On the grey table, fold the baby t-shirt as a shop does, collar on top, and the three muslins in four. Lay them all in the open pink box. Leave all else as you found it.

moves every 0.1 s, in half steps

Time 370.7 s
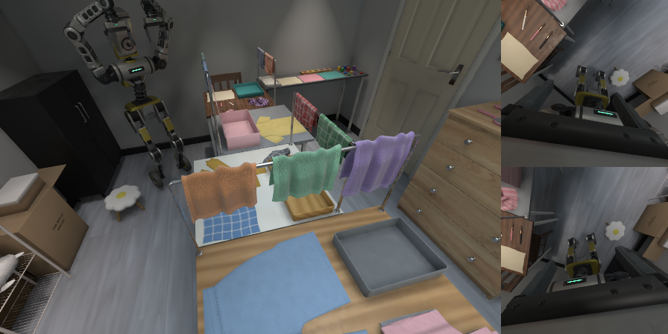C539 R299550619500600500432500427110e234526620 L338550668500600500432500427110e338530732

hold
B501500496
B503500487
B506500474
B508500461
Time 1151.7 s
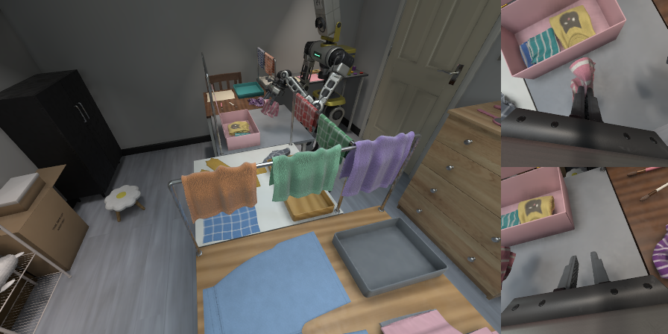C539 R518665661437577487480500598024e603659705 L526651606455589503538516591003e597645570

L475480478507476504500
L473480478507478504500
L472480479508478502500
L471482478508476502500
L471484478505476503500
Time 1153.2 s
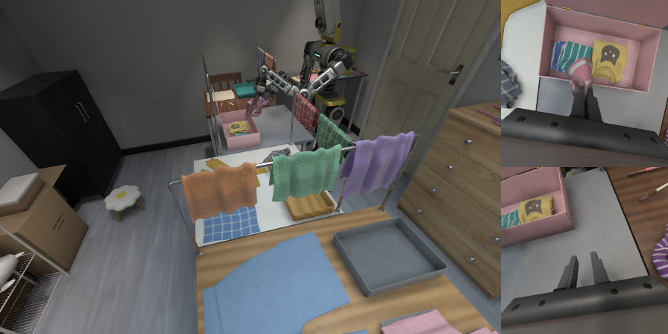C539 R518665661437577487480500598024e603659705 L497641587469595493483502599003e574626577

L469500486502496487500
L474500489500496487500
L478500491499496488500
L483502494500498491500
L489502495500500496500
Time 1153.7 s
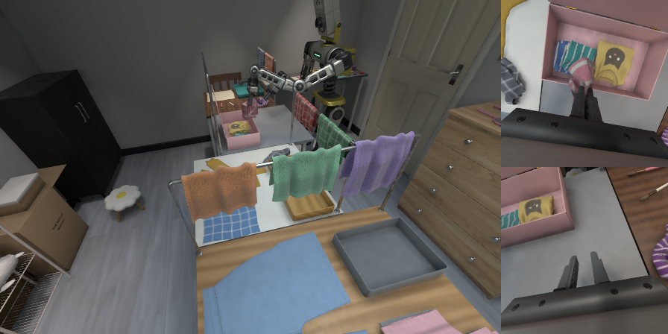C539 R518665661437577487480500598024e603659705 L490641584481598493480503598003e567614580

L495500497499500497500
hold
hold
hold
hold
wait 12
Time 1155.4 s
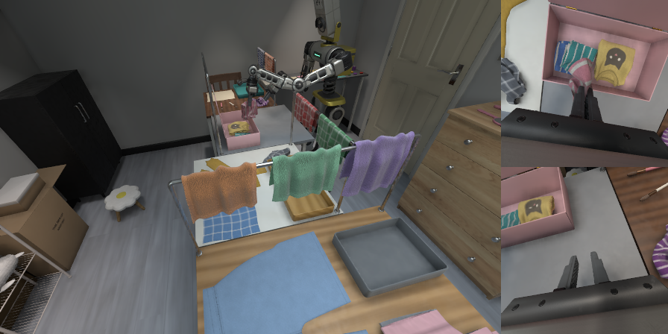C539 R518665661437577487480500598024e603659705 L489641584482598492480504598003e566612581

B504500500
B516500500
B528500500
L494506499501500498500 B533500500
B526500500
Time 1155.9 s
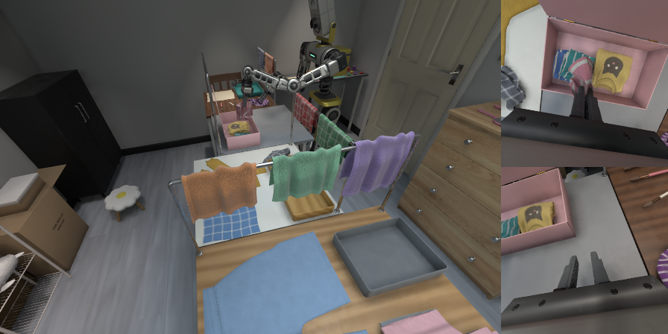C539 R508665659437577487480500598024e593659703 L479642582482598493480504598003e556612579

hold
hold
hold
hold
hold
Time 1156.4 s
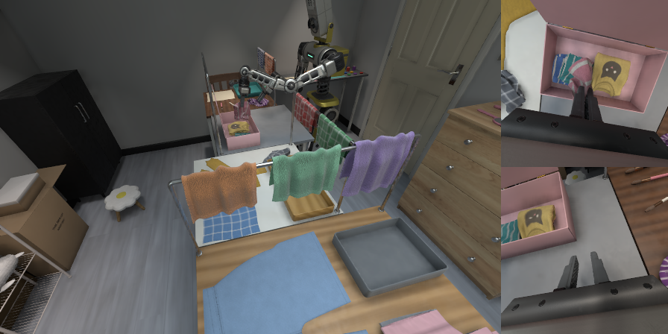C539 R506665659437577487480500598024e590659703 L476642581482598493480504598003e554612578

hold
hold
hold
hold
hold
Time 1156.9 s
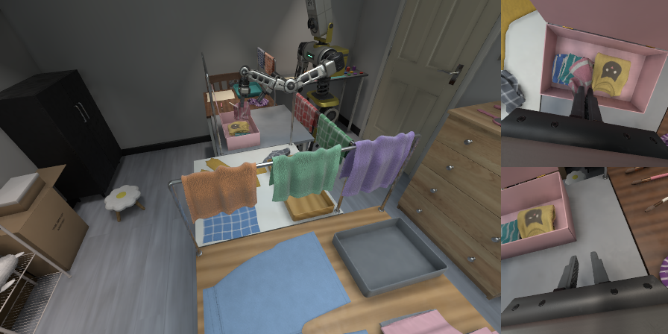C539 R505665659437577487480500598024e590659703 L476642581482598493480504598003e554612578

hold
hold
hold
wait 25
L499502497
L501506494498500499500
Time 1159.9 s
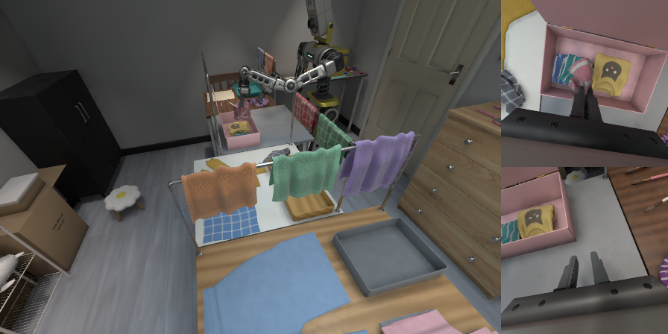C539 R505665659437577487480500598024e590659703 L476642581482598493480504598003e554612578

L500512487494500499500
L501518480492500498500
L501520476492500498500
L502524474489500499500
L502524474487500498500
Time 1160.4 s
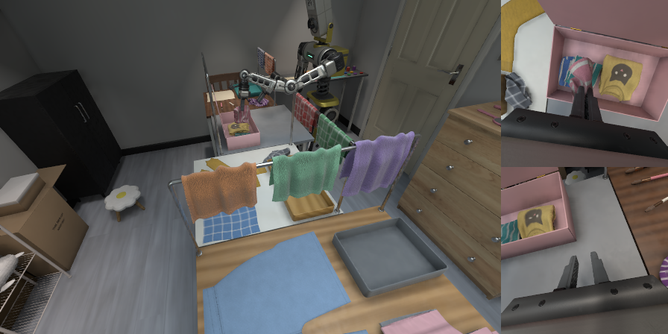C539 R505665659437577487480500598024e590659703 L477647576484598485480511597003e555613577

L502524474487500498500
L502524474487500498500
L502526474487500498500
L503526477487500498500
L503526477487500498500
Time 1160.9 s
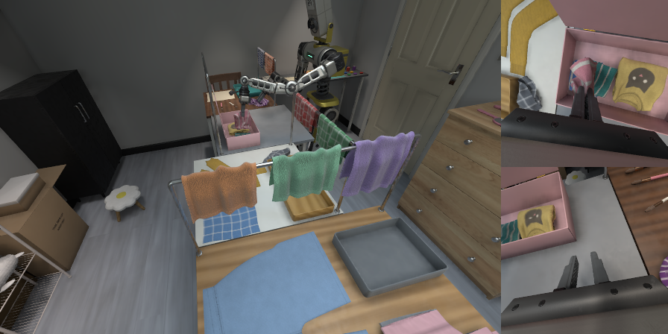C539 R505665659437577487480500598024e590659703 L477654569486595474481523595003e556615576

L503526477486500497500
L505526478485500499500
L505524480487500500500
L503522481489500499500
L502516487492500498500
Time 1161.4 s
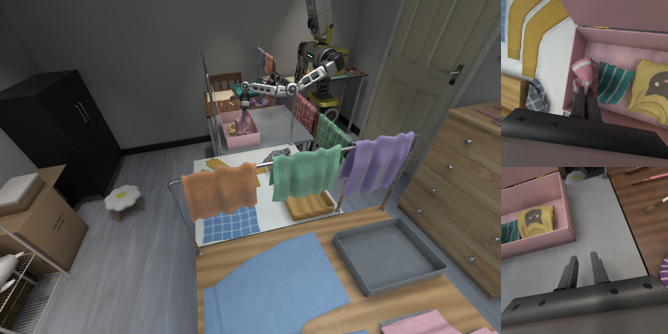C539 R505665659437577487480500598024e590659703 L478661563487592462481535592003e557617575

L501508494494500499500
hold
L500500500
L500500500
hold
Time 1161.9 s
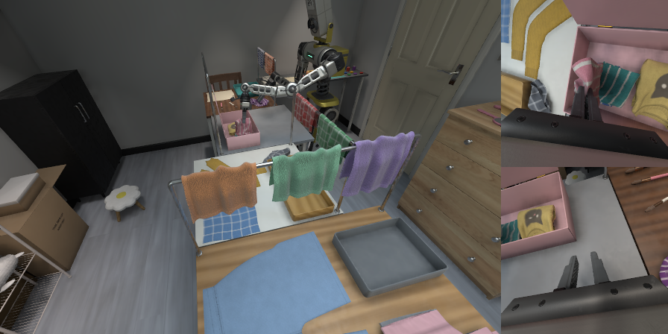C539 R505665659437577487480500598024e590659703 L478662562487591460482538591003e557618576

hold
hold
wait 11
L501500498
L501502494
L503504490496500500500
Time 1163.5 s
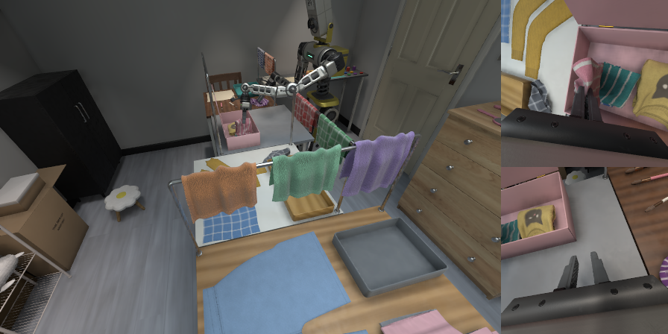C539 R505665659437577487480500598024e590659703 L479662561487591460481538591003e557618575

L502504487
L501506485494500499500
L503510481494500499500
L504512484494500499500
L502516487494500499500
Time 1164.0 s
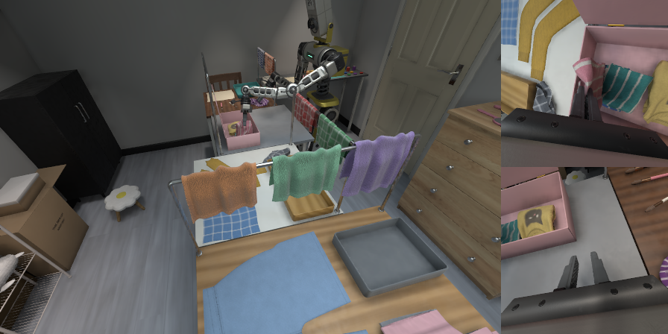C539 R505665659437577487480500598024e590659703 L479664557488588454482543588003e558619574

L501522494
L501524498496500498500
L502522501
L498516504
L498512513
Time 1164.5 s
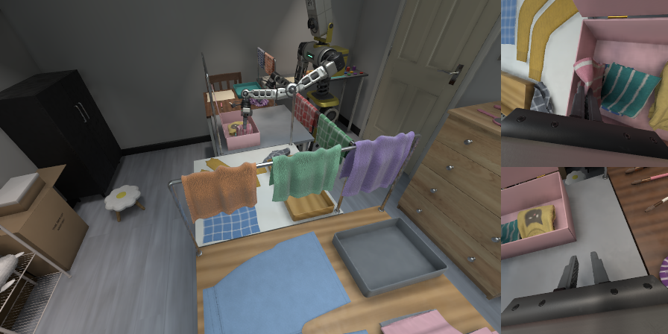C539 R505665659437577487480500598024e590659703 L479670557489587452482545587003e557619576

L496508521
L495506527
L494506526
L495506524
L495506522501500503500
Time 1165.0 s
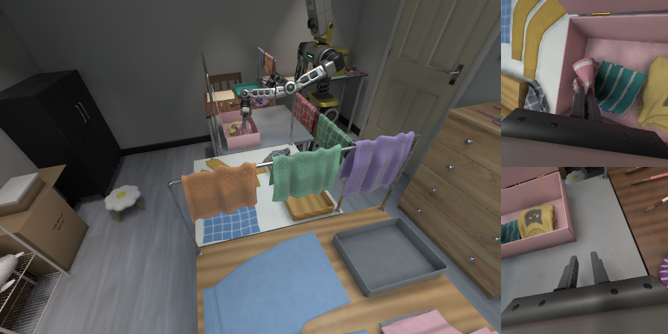C539 R505665659437577487480500598024e590659703 L478672563489587453482545587003e556617581

L495508522501502503500
L495510522501502503500
L496510521503500504500
L496510521
L495510520504502502500
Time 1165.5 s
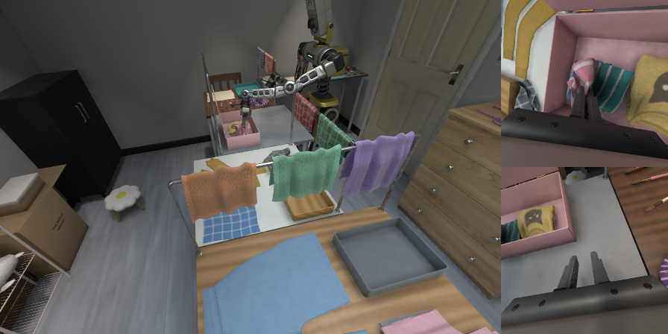C539 R505665659437577487480500598024e590659703 L477675569486588454482543588003e555618585

L496510516
L498510513504500502500
L497508510
L499506506502500501500
L498502504
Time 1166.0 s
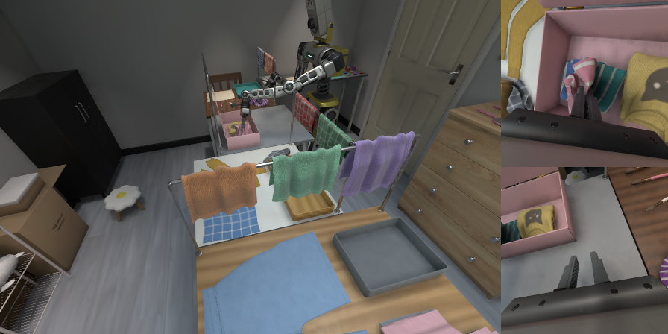C539 R505665659437577487480500598024e590659703 L476677572485589456482541589003e555617587

L500502500
hold
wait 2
L501502503
L499504506
L499506511502500501500
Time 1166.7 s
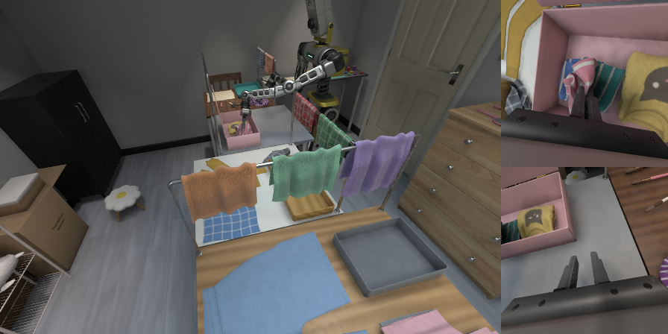C539 R505665659437577487480500598024e590659703 L476678573485589457482541590003e555617587

L498508513
L499514515504500502500
L496512516
L499514515504502502500
L497514514504502502500
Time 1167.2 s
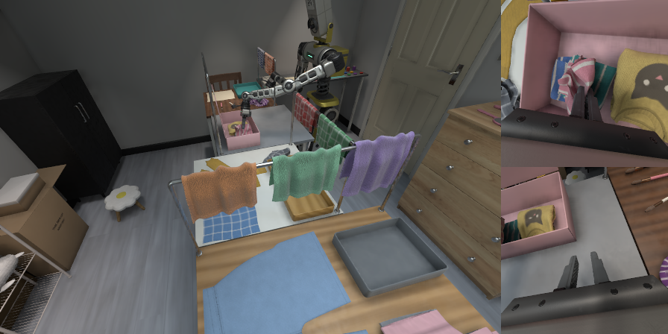C539 R505665659437577487480500598024e590659703 L475681577483590460482537591003e555617590

L498516513504500502500
L497514514505500503500
L499516515505500503500
L498516513504500502500
L498510508504500502500
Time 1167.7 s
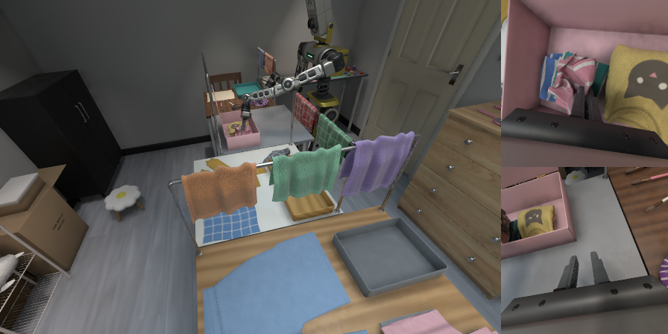C539 R505665659437577487480500598024e590659703 L475685581481591463481534592003e554615593

L499506506
hold
hold
hold
hold
L500500500500500500523
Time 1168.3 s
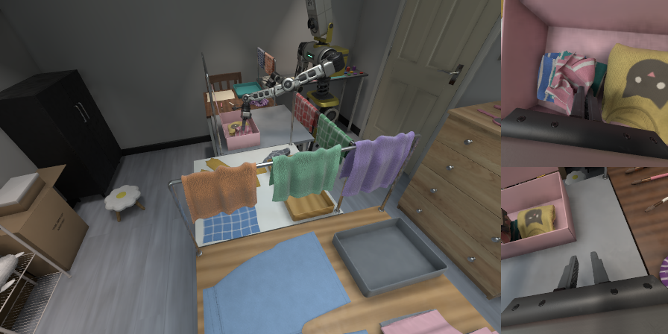C539 R505665659437577487480500598024e590659703 L475686581481591464481533593003e554615593

hold
hold
hold
hold
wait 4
L499500502502500501500
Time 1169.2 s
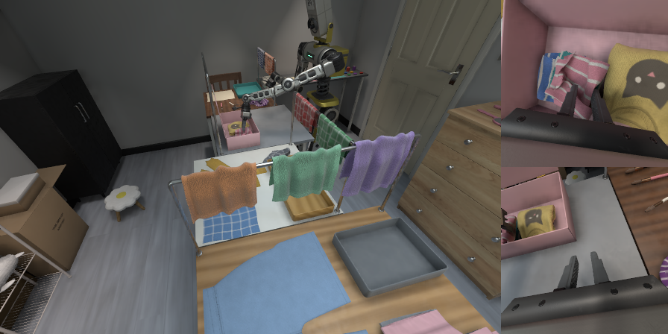C539 R505665659437577487480500598024e590659703 L475686581480591464481533593026e554615593

L499500506504500502500
L499502511506500501500
L499502515508500502500
L497500519507502504500
L500502518508500502500
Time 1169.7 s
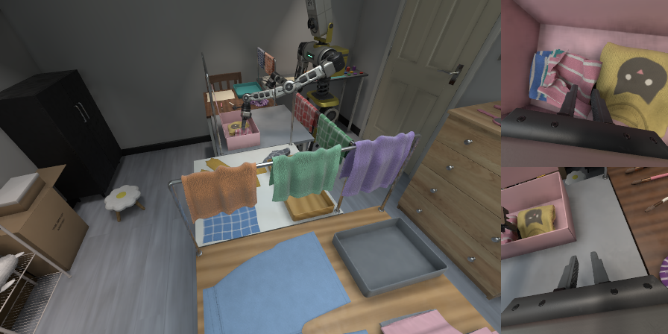C539 R505665659437577487480500598024e590659703 L474686585478593470481526595026e556618592

L499502520510500503500
L496500521510500503500
L498500517510500503500
L497500519510500503500
L498502517510500503500
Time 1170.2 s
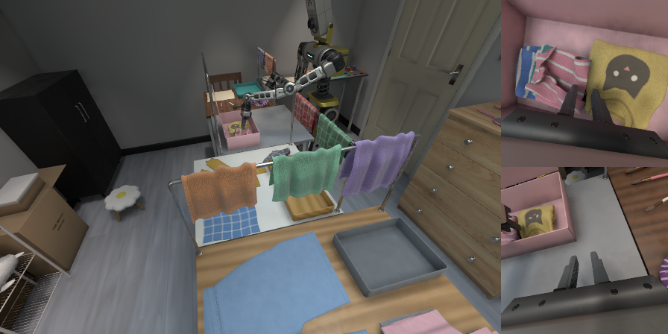C539 R505665659437577487480500598024e590659703 L474686590476595479480517597026e557621591

L496500516510500503500
L497500510
L498500508504500502500
L499494506
L501490503503500499500
